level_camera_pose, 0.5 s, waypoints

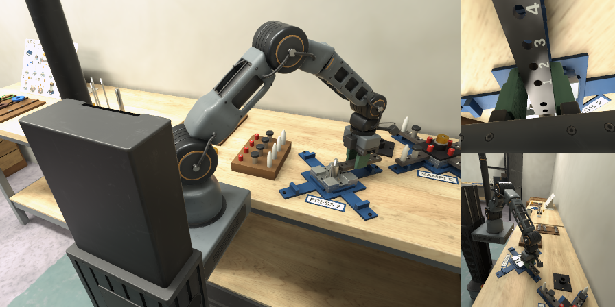R 363 546 780, 0 100 -2, 33 -2 -94, 30. Base. Camera 1465, -3 54 84, 100 5 0
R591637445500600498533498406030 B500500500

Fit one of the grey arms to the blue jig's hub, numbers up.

R591637445500600498533498406021
